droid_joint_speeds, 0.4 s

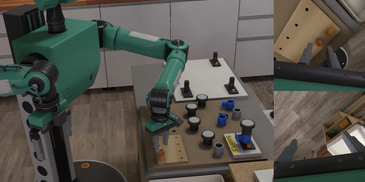R joints 8 110 7 110 114 -96 21, 424 -512 331, 0 0 -100, 0 100 0, 110. L joints 83 8 -92 88 -97 87 52, 549 -80 65, -1 0 -100, -48 -88 1, 34. Torso joints 548. Base. Camera 1037 -1128 942, -42 77 -48, 89 46 -5

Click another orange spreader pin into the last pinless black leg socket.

[0.00, 0.00, 0.00, 0.00, 0.00, 0.00, 0.00, 0.00, -0.07, -0.01, -0.06, -0.03, -0.07, -0.07, -0.01, 0.70, 0.000, 0.000, 0.000, 0.000]
